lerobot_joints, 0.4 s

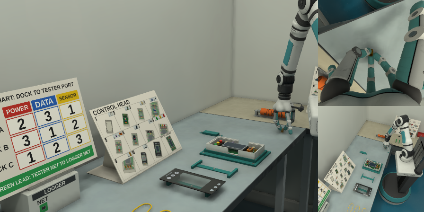R joints 61 33 124 1 22 -64, 264 -365 29, 0 0 -100, 100 4 0, 8, tips 0 -12 147, 107 -35 134, 7 10 147, -7 10 148, -109 -36 133. Torso joints 700. Base. Camera 243 1524 616, 33 -91 -25, -94 -34 -3
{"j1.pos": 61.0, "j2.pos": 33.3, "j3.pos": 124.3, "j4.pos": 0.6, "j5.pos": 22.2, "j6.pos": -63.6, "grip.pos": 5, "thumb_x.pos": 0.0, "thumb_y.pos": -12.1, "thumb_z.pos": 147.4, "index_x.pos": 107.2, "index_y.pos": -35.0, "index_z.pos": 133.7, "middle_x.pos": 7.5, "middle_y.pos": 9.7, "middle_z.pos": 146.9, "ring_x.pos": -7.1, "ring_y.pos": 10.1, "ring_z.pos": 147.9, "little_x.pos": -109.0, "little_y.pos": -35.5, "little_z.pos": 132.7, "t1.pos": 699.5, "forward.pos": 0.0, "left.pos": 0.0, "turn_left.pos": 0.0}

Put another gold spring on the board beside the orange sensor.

{"j1.pos": 56.4, "j2.pos": 23.5, "j3.pos": 130.6, "j4.pos": 0.0, "j5.pos": 26.2, "j6.pos": -65.5, "grip.pos": 0, "thumb_x.pos": 0.0, "thumb_y.pos": -9.1, "thumb_z.pos": 145.6, "index_x.pos": 105.2, "index_y.pos": -34.0, "index_z.pos": 134.7, "middle_x.pos": 5.8, "middle_y.pos": 8.3, "middle_z.pos": 146.4, "ring_x.pos": -4.3, "ring_y.pos": 6.2, "ring_z.pos": 145.1, "little_x.pos": -107.0, "little_y.pos": -34.5, "little_z.pos": 134.7, "t1.pos": 699.6, "forward.pos": 0.0, "left.pos": 0.0, "turn_left.pos": 0.0}
